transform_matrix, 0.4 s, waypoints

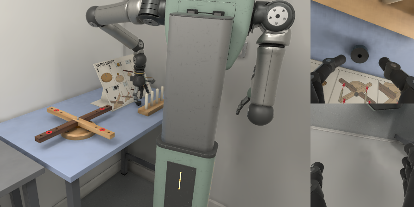R 366 -237 905, 1 0 -100, 0 100 0, 126, tips 0 -75 145, 23 74 147, 0 74 147, -23 74 147. L 345 405 878, 0 0 -100, -100 -2 0, 54, tips 0 37 145, 23 -101 131, 0 -35 146, -23 -101 130. Base. Camera -1019 -167 1477, 87 30 -39, 34 -94 5
right matrix: -1.000 0.001 0.006 0.366 0.001 1.000 0.001 -0.237 -0.006 0.001 -1.000 0.905; gripper: 0.126; thumb: 0.000 -0.075 0.145; index: 0.023 0.074 0.147; middle: 0.000 0.074 0.147; ring: -0.023 0.074 0.147
left matrix: 0.016 -1.000 -0.002 0.345 -1.000 -0.016 0.004 0.405 -0.004 0.002 -1.000 0.878; gripper: 0.054; thumb: 0.000 0.037 0.145; index: 0.023 -0.101 0.131; middle: 0.000 -0.035 0.146; ring: -0.023 -0.101 0.130
base: 0.000 0.000 0.000

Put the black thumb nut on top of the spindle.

right matrix: -1.000 0.001 0.006 0.366 0.001 1.000 0.002 -0.237 -0.006 0.002 -1.000 0.905
left matrix: 0.016 -1.000 0.005 0.344 -1.000 -0.016 -0.001 0.405 0.001 -0.005 -1.000 0.856; gripper: 0.052; thumb: 0.000 0.035 0.145; index: 0.023 -0.103 0.129; middle: 0.000 -0.033 0.146; ring: -0.023 -0.103 0.129
